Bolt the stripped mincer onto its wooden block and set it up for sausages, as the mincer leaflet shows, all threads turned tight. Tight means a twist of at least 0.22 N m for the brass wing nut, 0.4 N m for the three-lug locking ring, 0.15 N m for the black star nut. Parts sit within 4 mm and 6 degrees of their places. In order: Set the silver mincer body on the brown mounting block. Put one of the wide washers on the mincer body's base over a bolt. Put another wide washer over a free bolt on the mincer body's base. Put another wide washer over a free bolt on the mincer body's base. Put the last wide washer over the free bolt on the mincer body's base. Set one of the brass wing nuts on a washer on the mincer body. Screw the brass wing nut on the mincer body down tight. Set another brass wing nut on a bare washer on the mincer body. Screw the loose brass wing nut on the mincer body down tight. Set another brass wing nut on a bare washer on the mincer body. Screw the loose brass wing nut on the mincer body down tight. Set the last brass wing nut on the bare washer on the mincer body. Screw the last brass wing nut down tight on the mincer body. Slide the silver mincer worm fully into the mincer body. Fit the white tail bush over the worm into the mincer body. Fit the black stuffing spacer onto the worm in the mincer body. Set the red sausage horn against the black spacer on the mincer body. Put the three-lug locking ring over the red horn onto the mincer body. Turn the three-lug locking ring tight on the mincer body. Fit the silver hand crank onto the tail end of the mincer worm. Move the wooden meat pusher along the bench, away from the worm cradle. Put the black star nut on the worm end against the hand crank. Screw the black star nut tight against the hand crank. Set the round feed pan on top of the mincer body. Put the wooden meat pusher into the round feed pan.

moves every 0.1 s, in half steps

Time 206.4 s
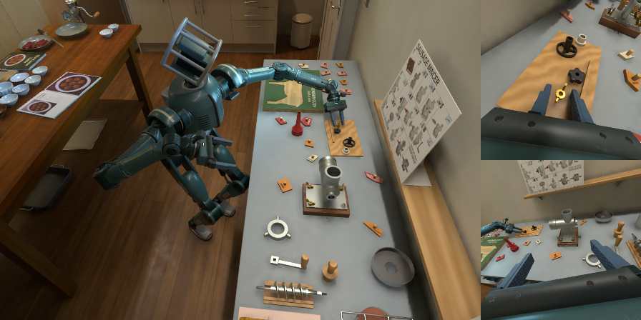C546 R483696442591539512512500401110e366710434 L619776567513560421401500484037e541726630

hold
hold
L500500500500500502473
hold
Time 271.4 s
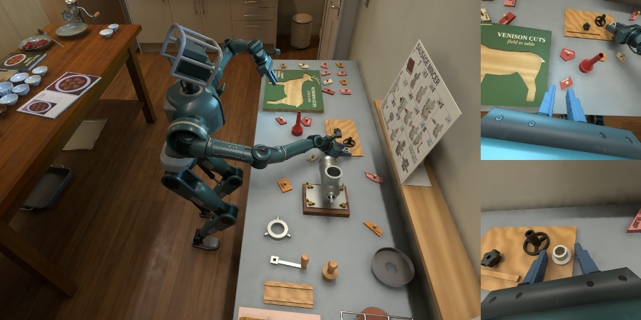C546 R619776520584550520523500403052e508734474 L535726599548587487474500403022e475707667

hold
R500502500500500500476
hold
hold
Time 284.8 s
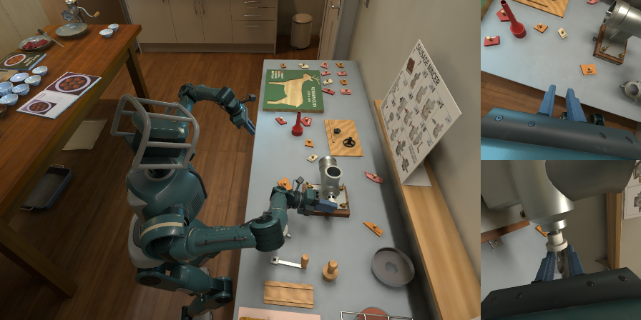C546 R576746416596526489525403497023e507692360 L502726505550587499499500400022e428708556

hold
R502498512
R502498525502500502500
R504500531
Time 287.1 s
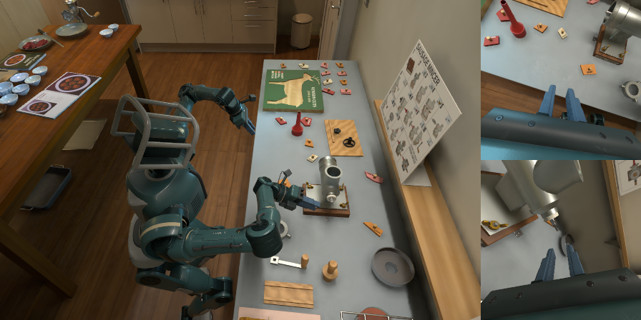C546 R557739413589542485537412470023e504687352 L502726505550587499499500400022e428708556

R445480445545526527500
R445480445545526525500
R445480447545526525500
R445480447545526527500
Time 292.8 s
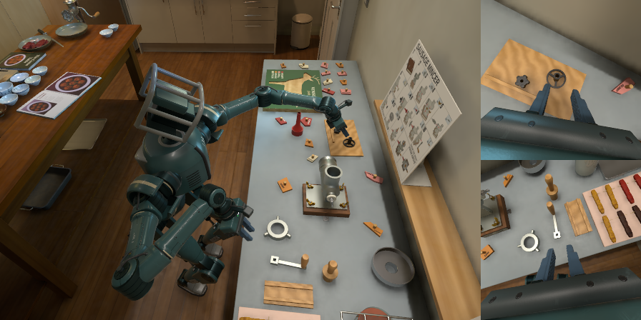C546 R496726378549586490478501402023e418696331 L617756530555583509515501401041e517715553

L559518523499486496500
L540512514501490496500
L521506507
L508502501
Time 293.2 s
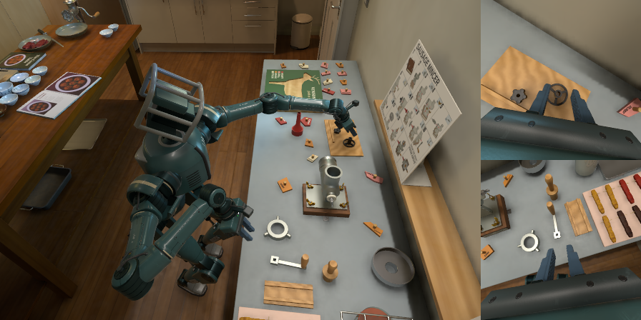C546 R496726378549587490478501402023e418696331 L626759534556582513522500403041e522716543

hold
hold
hold
hold
L502516500
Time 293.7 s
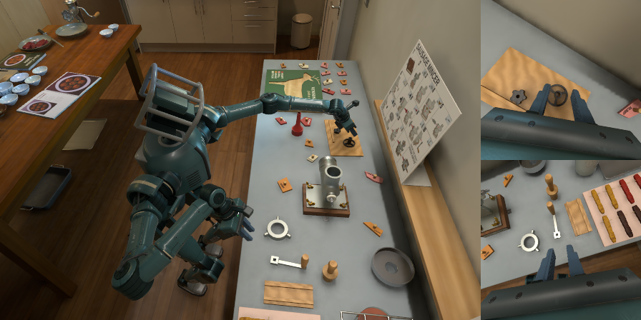C546 R496726378549587490478501402023e418696331 L626759534556582513522500403041e522716543

L502534500
L502548500
L502550500498500500500
L502544500
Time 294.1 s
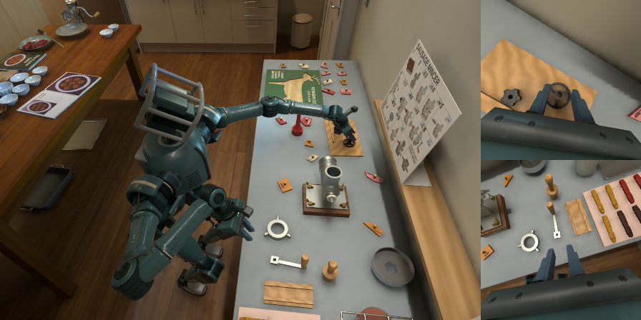C546 R496726378549587490478501402023e418696331 L627769534556582512522500403041e522720542

L502534500
L502520500
hold
hold
L500498500500500500470
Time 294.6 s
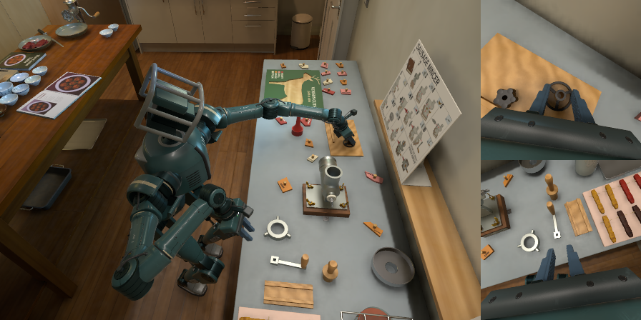C546 R496726378549587490478501402023e418696331 L627772534556582512522499402041e522722541

hold
hold
hold
hold
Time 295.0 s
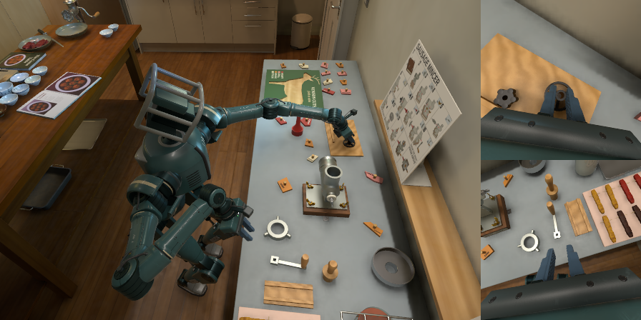C546 R496726378549587490478501402023e418696331 L627772534556582512522499403019e522722541

hold
hold
hold
L496478499
L490454501495498503500
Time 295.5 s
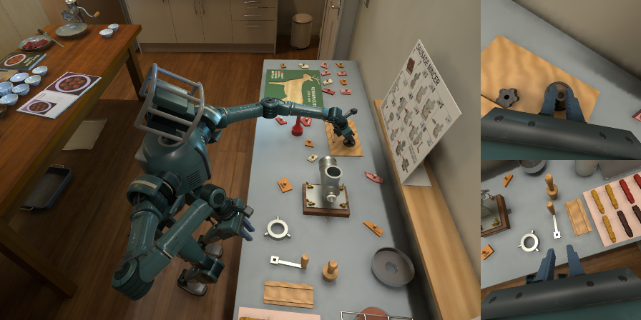C546 R496726378549587490478501402023e418696331 L627769534556582512522499403018e522721542

L467434503483494506500
L441428505468492509500
L418432508456490514500
L406440506449488517500
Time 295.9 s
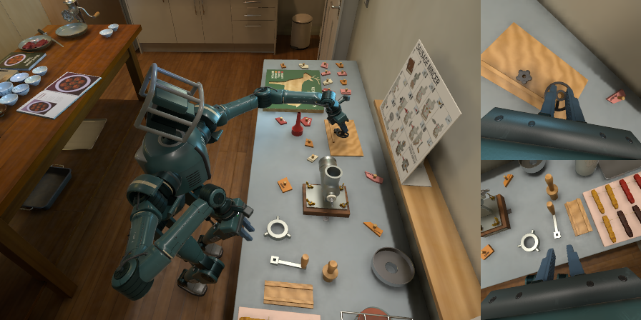C546 R496726378549587490478501402023e418696331 L613755535550587495530477407018e516716555

L400446505447486518500
L400448503447486518500
L406452496447488518500
L416456483447488518500
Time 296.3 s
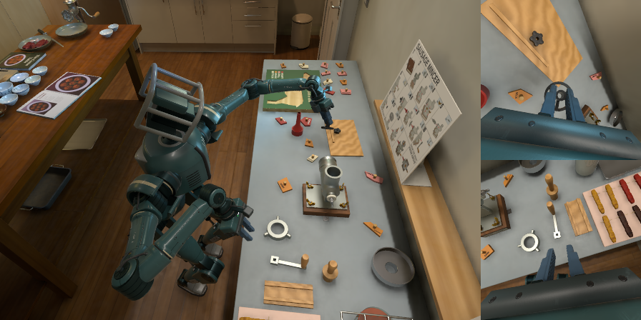C546 R496726378549587490478501402023e418696331 L593744535541585466543449425018e501715572

L429464459448488521500
L443474437448488523500
L458486413448490525500
L471494397448490525500
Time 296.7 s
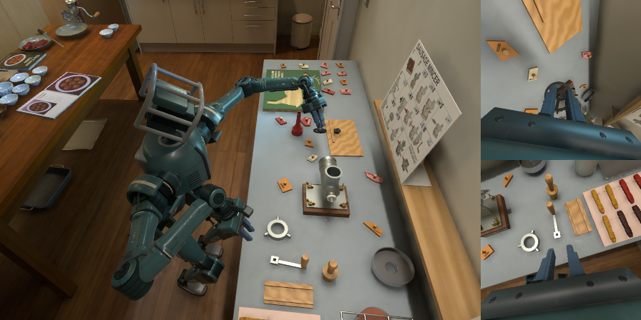C546 R496726378549587490478501402023e418696331 L582739521532573439558434452018e495716577

L476500387448490525500e502506500
L478500388450490523500e505506497
L483498398454490522500
L483500409459492520500
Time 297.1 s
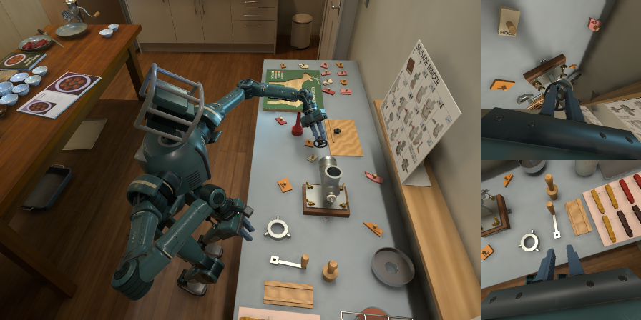C546 R496726378549587490478501402023e418696331 L578739498526553419572433480018e496717576

L488498431468494513500
L493498452478496509500
L498498475489498504500
hold
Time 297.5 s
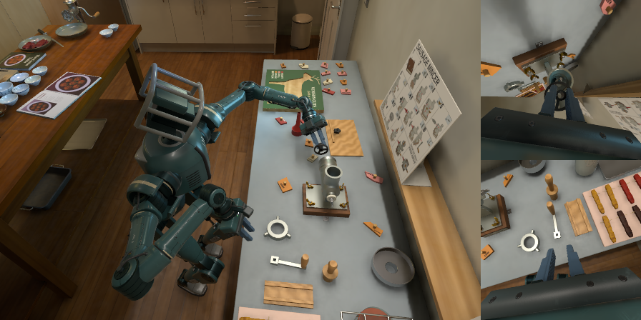C546 R496726378549587490478501402023e418696331 L576739489526543414576436491018e497719575

hold
hold
hold
L513518496
L528534490
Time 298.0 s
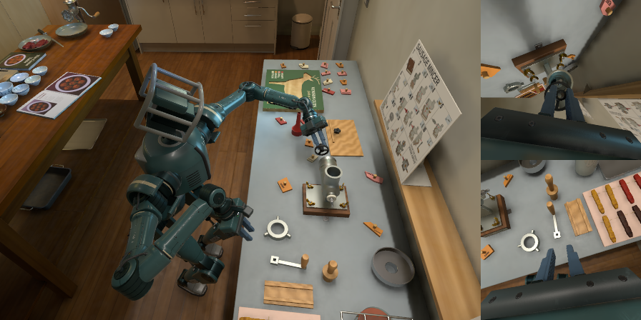C546 R496726378549586490478501402023e418696331 L578741489526543414576436490018e498720574

L533542479500498500500
L526536472
L515520470
L502506472
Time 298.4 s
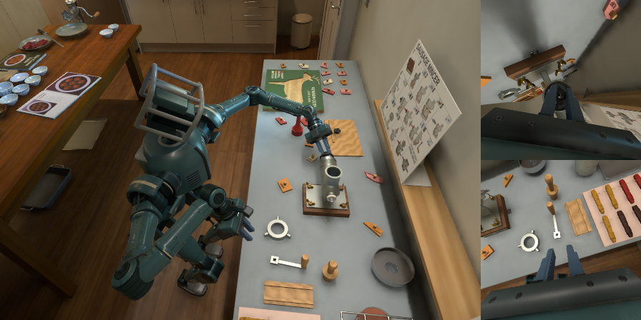C546 R496726378549587490478501402023e418696331 L583747483527543414576436491018e503723570

L498500475
L497500477
L497498477
L497498479
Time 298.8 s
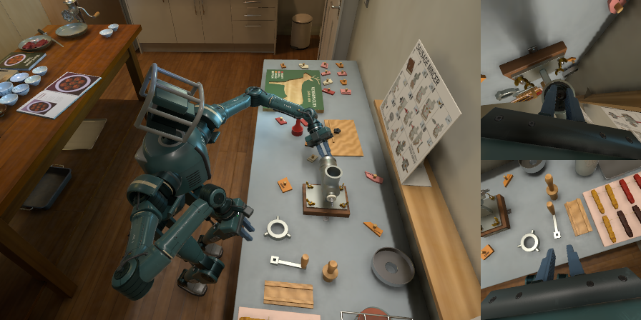C546 R496726378549587490478501402023e418696331 L582747478527544414576436491018e505723568

L498498488
hold
hold
L498498488
L498498475
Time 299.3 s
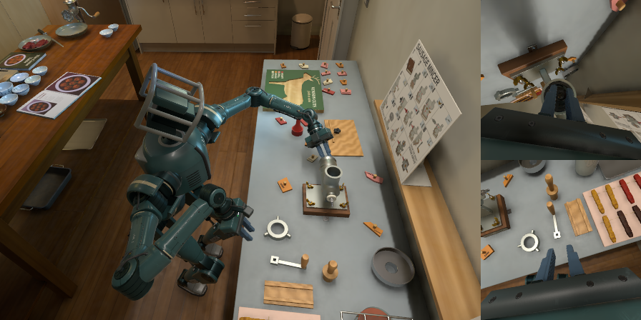C546 R496726378549587490478501402023e418696331 L582747477527544414576436491018e505723567

L497500467
L496500469
L496500475
L497500481
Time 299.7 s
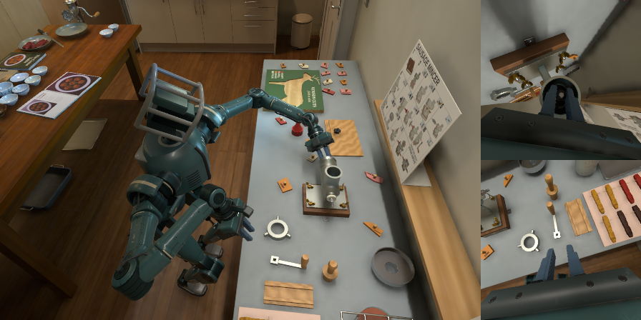C546 R496726378549587490478501402023e418696331 L581747470527543414576436491018e508724565

hold
L499500494500500500500
L499500494
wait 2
L499500496500500500511
hold
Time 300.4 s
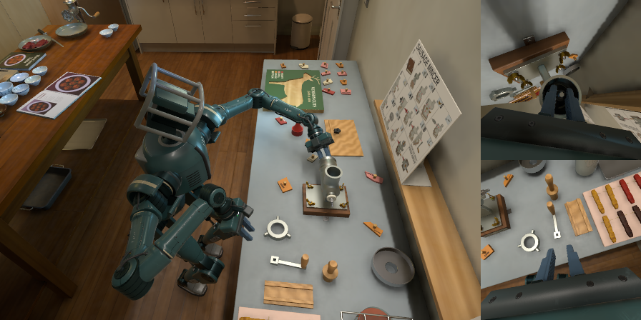C546 R496726378549587490478501402023e418696331 L581747470527543414576435491020e508724565

hold
hold
hold
hold
hold
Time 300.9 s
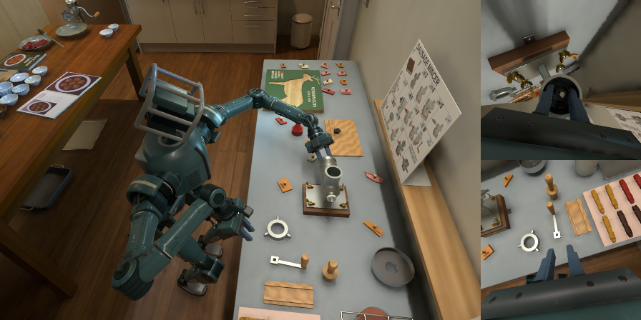C546 R496726378549587490478501402023e418696331 L581747469527543414576435491029e508724564

L503500523
L503496549504500499526
L501486577515502496500
L494472594526506492500
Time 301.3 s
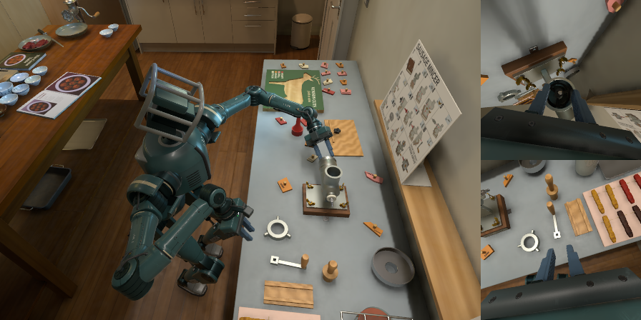C546 R496726378549587490478501402023e418696331 L581745481527549417574435486047e505722568

L488458597538508487500
L480452592549510485500
L480454592553510486500
L483462599555510486500
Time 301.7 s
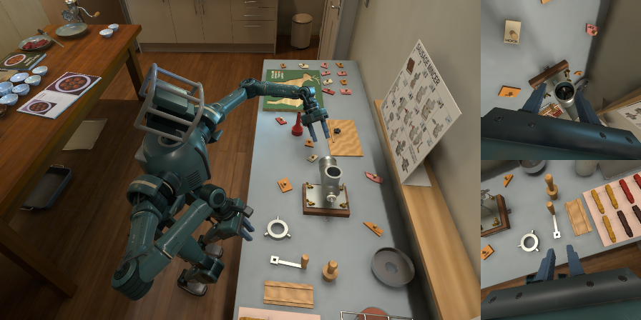C546 R496726378549587490478501402023e418696331 L577736501528572436565437458055e499715574

L486476607555508486500
L489488612555506486500
L493498618555506484500
L492504620555506486500
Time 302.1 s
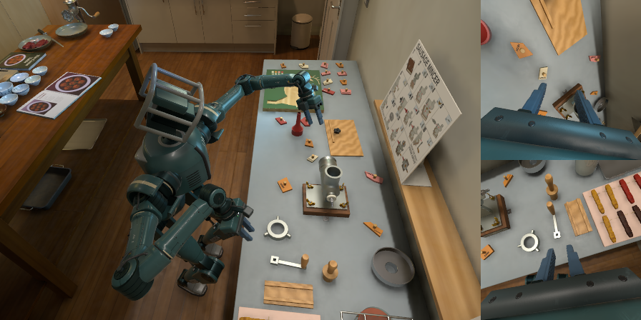C546 R496726378549587490478501402023e418696331 L575734526535587467556452433055e495712577

L490510620555504486500
L485512613555502486500
L478518604556500488500
L470522593554496490500
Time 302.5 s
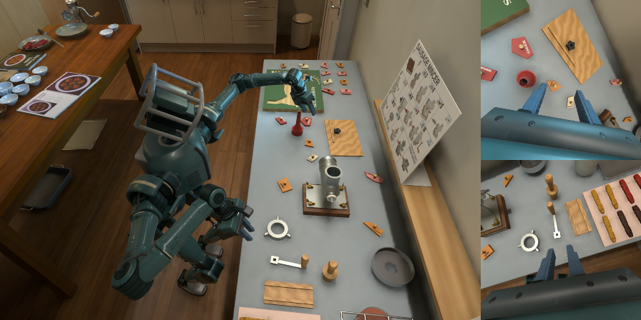C546 R496726378549587490478501402023e418696331 L571737549544590502552477418055e487713582

L466524578548494491500
L466524564542494492500
L473518547533496495500
L481514532523498497500
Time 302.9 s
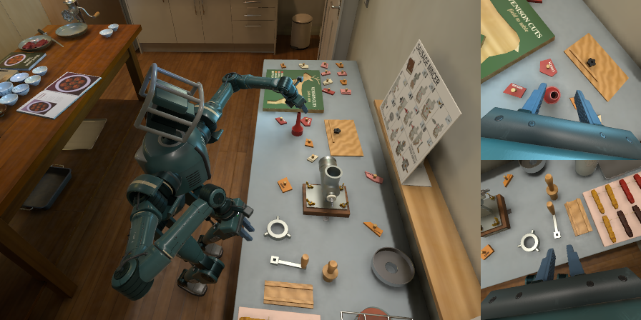C546 R496726378549587490478501402023e418696331 L565741561548583528554497416055e478713586

L491508517512498498500
hold
L500500500
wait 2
L500518500
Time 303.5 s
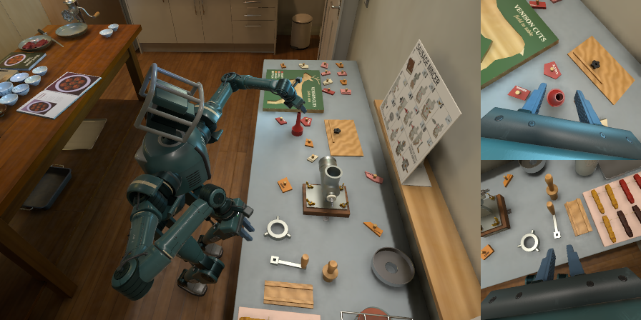C546 R496726378549587490478501402023e418696331 L564742563548582531555500416055e477713586

L502538500
L502550500502500500500
L502556500
L502558502
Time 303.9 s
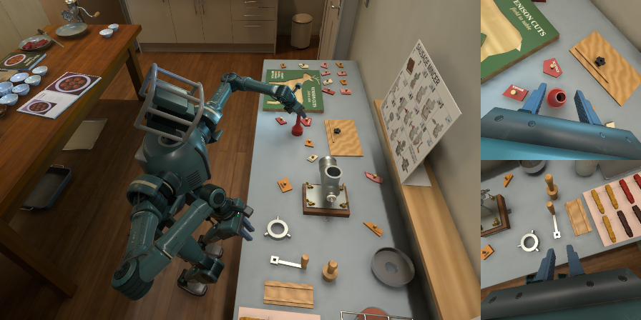C546 R496726378549587490478501402023e418696331 L565751563548582532555501416055e476713587

L502556502
L502550500500500498500
L502538498
L502522500
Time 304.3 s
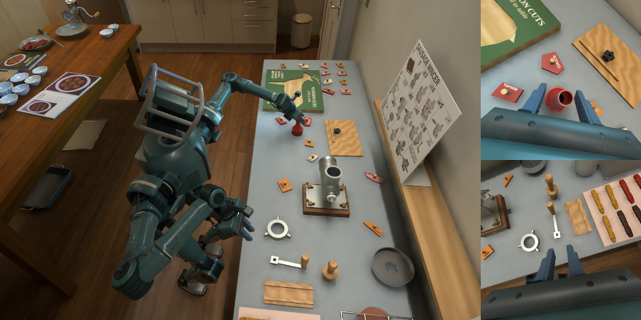C546 R496726378549587490478501402023e418696331 L565762563549581532555500416055e476713587

hold
L500500500
L500498500500500500460
L500500500500500500460
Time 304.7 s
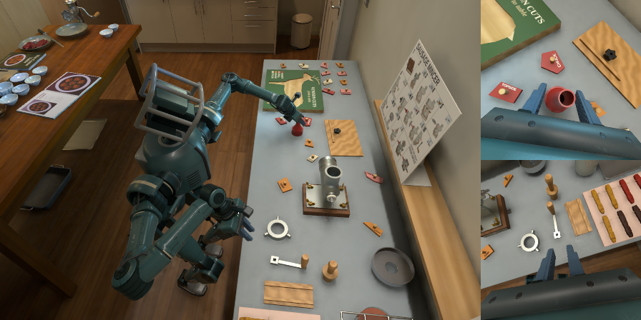C546 R496726378549587490478501402023e418696331 L565763563549581532555500416053e476713587

L500500500500500500460
L500500500500500500468
hold
hold
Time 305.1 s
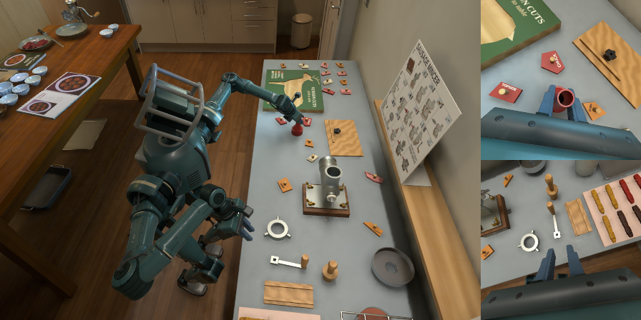C546 R496726378549587490478501402023e418696331 L565763563549581532555500416022e476713587

hold
hold
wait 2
L498478498
L495454495496498501500
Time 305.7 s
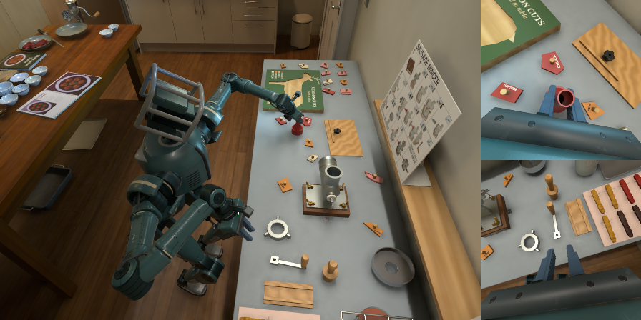C546 R496726378549587490478501402023e418696331 L565760563549581532555500416021e476713587

L487436482481492505500
L478432468464488509500
L472442459456486512500
L471454453452484513500
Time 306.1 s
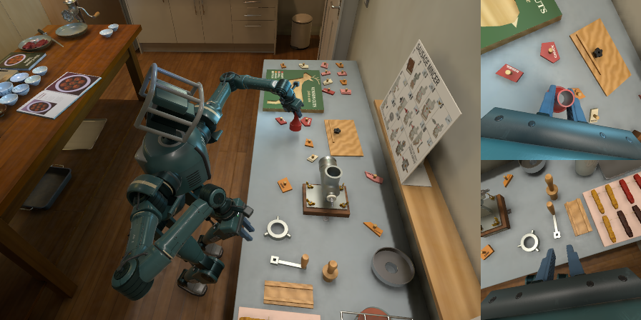C546 R496726378549587490478501402023e418696331 L560747556541590514563483424021e475713587

L480462442447484514500
L492466432447486514500
L504468422447488514500
L515470413445490516500
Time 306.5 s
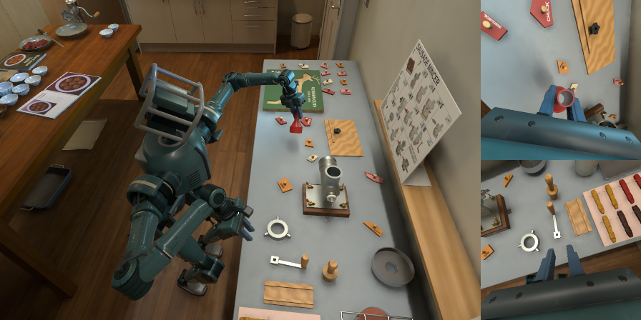C546 R496726378549587490478501402023e418696331 L559739541531593481573464441021e478713586

L526472407447492516500
L533476402447494516500
L542480405447494516500
L550482410449492519500
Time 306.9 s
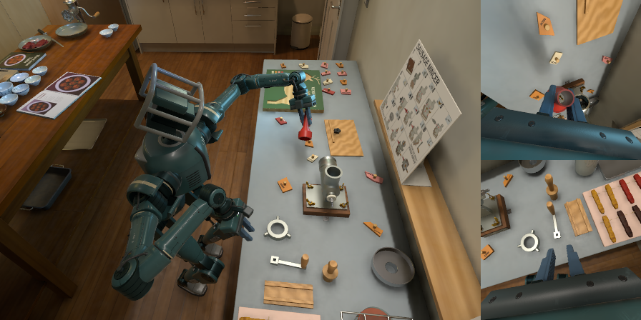C546 R496726378549586490478501402023e418696331 L567734521521583448581455461021e489713581

L561488414450490523500
L569494417452490525500e566506453
L567498427456492524500
L561500440463492521500
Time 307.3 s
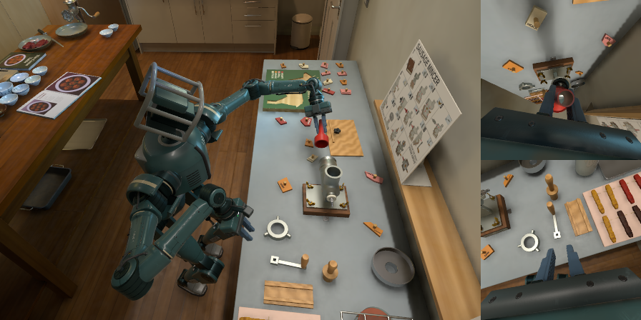C546 R496726378549587490478501402023e418695331 L580733504511564424590461481021e503715570

L549502455471494516500
L535500469480496509500
L516500484489498504500
L505500495
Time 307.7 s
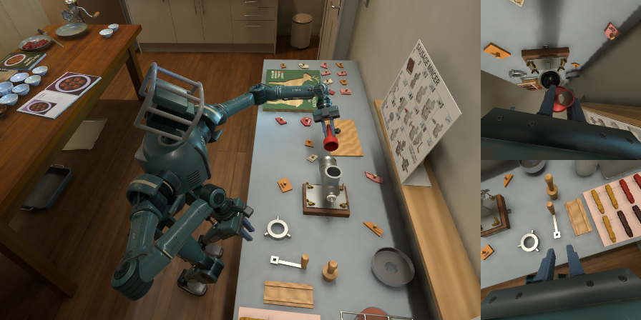C546 R496726378549587490478501402023e418695331 L587733498509554416593466488021e510717563

hold
hold
hold
L496522497
L493546495502500500500
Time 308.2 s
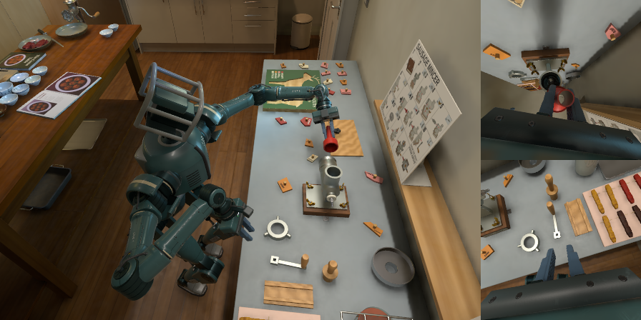C546 R496726378549587490478501402023e418695331 L586737498509554417593466488021e510718563

L491566493
L491566491
L491552478500498498500
L493528469
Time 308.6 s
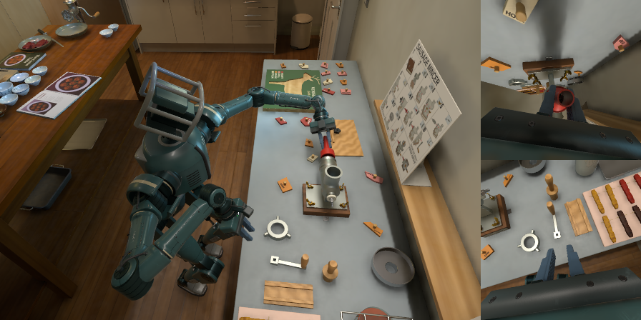C546 R496726378549587490478501402023e418695331 L584748494510555417593465489021e508722565

L495510469502500500500
L496504473
L497500477
L497500479
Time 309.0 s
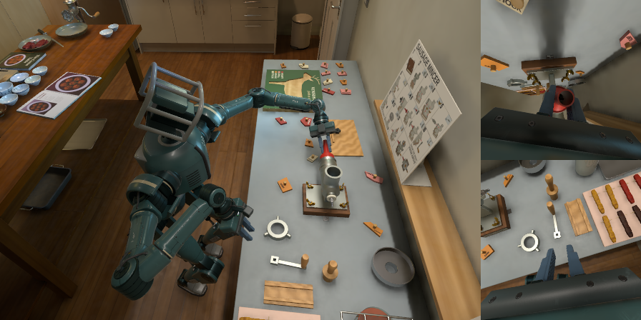C546 R496726379549586490478501402023e418695331 L583749489510555417593465488021e508723564

L499500482
L501500494
hold
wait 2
L500500488
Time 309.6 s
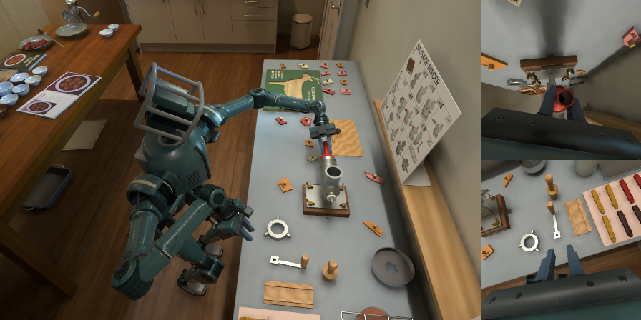C546 R496726378549587490478501402023e418695331 L583749488510555417593465488021e509723563

L497500477
L498500473
L499500478
L500500486
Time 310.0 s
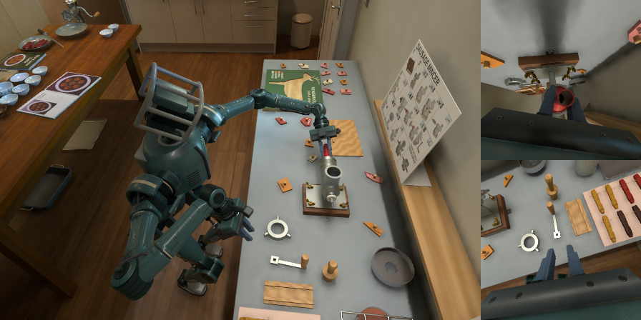C546 R496726378549587490478501402023e418695331 L583749483510556417593465488021e510723562

hold
hold
L499500496500500500524
L498500498
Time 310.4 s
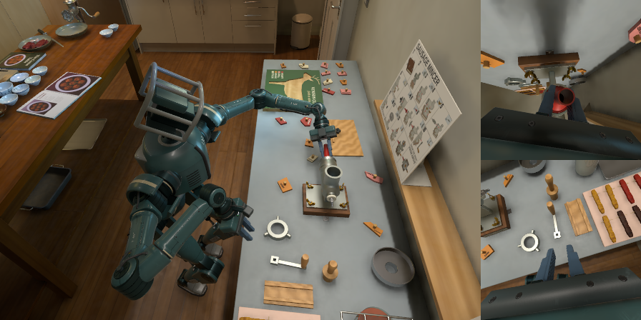C546 R496726378549587490478501402023e418695331 L582749483510555417593465488027e510723562

hold
hold
hold
hold
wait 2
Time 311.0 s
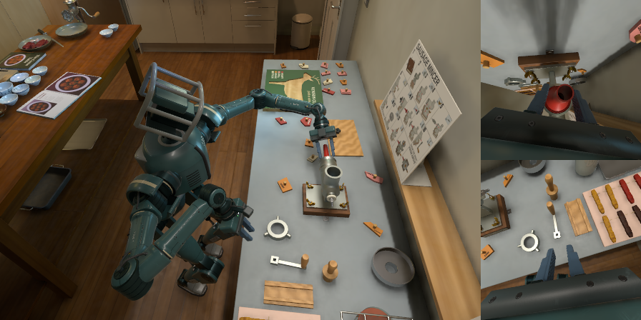C546 R496726378549587490478501402023e418695331 L582749483510556417593465488045e510723562

L499494522
L496484544501502496540
L478468541508514487540
L459456516516528476540
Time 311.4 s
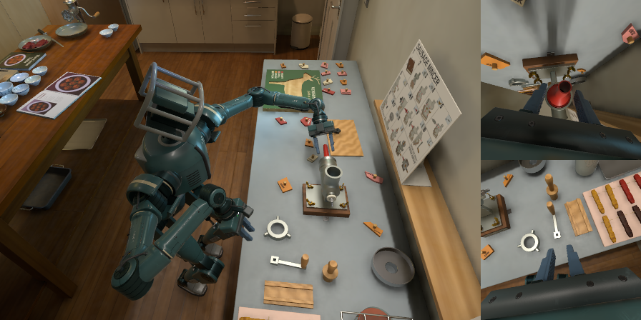C546 R496726378549587490478501402023e418695331 L581746489509557418591462484057e507721565

L446454472523536467540
L439460434525538465540e511472492
L438464414525540465533
L438464412525540465500
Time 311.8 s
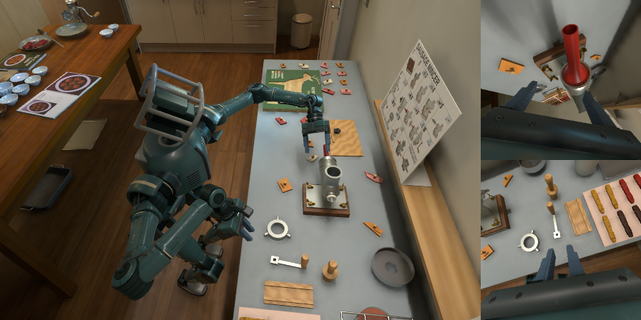C546 R496726378549587490478501402023e418696331 L568737478503569428570447453093e509716564

L438464414525538465500
L440468414526538463500
L442480415524540463500
L444498415524538463500
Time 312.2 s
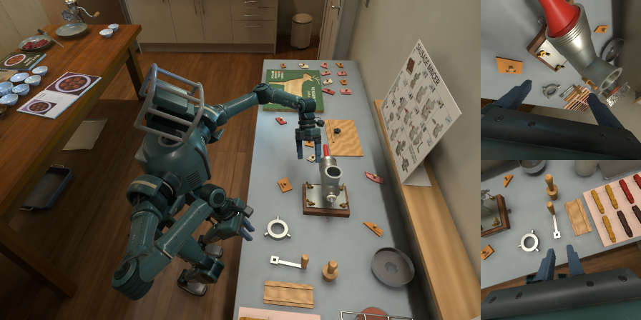C546 R496726378549586490478501402023e418696331 L555730460504581441538444426108e516711554

L445520419524536463500
L447538419524536461500
L451554420522536461500
L453564422520536461500
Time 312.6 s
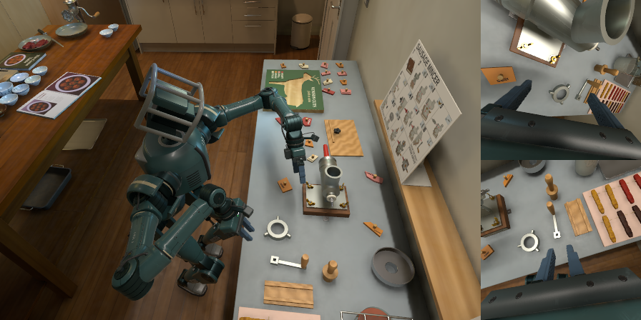C546 R496726378549587490478501402023e418696331 L544737443514587453501453412108e523708540

L451570422522536459500e523498425
L449570420523536457500e521496414
L451566420520536459500e515496401
L453566422520534461500
